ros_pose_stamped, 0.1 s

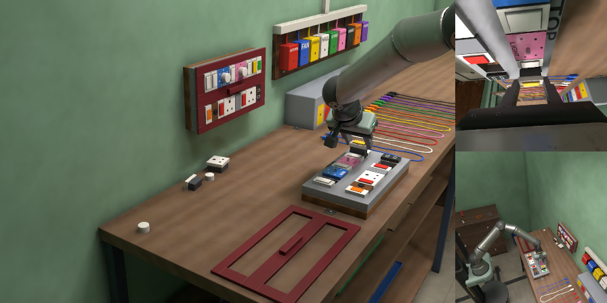R 608 -222 83, 0 -67 -74, 100 0 0, 45. Base. Camera 199 909 546, 55 -74 -39, -81 -59 -1
pose: {position: {x: 0.6084, y: -0.2224, z: 0.0832}, orientation: {x: 0.660, y: 0.660, z: -0.256, w: 0.253}}
gripper: {position: 0.0445}
base: {forward: 0.0000, left: 0.0000, turn_left: 0.000}

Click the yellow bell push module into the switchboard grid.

pose: {position: {x: 0.6097, y: -0.2224, z: 0.0724}, orientation: {x: 0.659, y: 0.659, z: -0.256, w: 0.256}}
gripper: {position: 0.0346}
base: {forward: 0.0000, left: 0.0001, turn_left: 0.000}
